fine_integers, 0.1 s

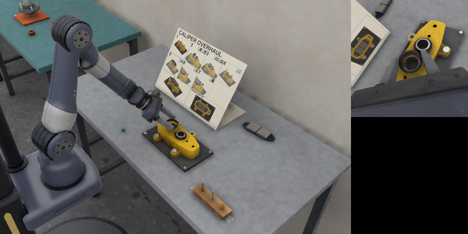R 492 -92 92, 52 -55 -65, -73 -68 -1, 51. Base. Camera -194 -954 1043, 49 59 -64, 77 -63 0
49235,-9234,9244,23694,-10439,11003,5134,0,0,0

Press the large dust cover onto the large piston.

49204,-9136,9205,23696,-10431,11002,3849,-6,-1,2
